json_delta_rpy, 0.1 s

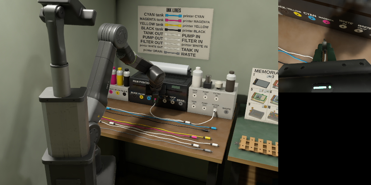R 549 -340 81, 50 -2 -87, -5 -100 -1, 12. Camera -968 -224 737, 93 -1 -37, -1 -100 0

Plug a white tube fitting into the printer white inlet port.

{"arm": {"position": {"x": -1.4, "y": -8.9, "z": -2.0}, "rotation": {"roll": 0.2, "pitch": 0.1, "yaw": -4.1}, "grip": 0.00}}
